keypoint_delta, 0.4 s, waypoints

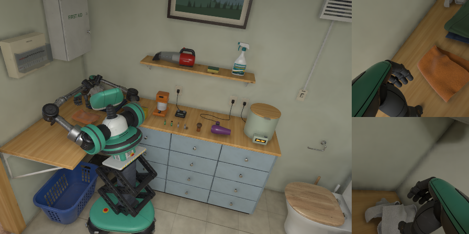R -711 986 2089, -26 88 40, -48 -48 74, 52, tips 15 14 124, 21 80 125, 4 81 125, -13 81 121, -28 83 110. L -628 948 1617, 7 100 -5, 84 -8 -54, 55, tips 15 -12 124, 21 -82 125, 4 -82 125, -13 -82 122, -28 -84 109. Base. Camera 2011, 5 52 85, 99 -10 0

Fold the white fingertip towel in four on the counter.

R461552512507497516538498520t500500500i500499500m500499500r500499500l500499500 L500500500503500498496500502t500499500i500500500m500500500r500500500l500501500 B500500500
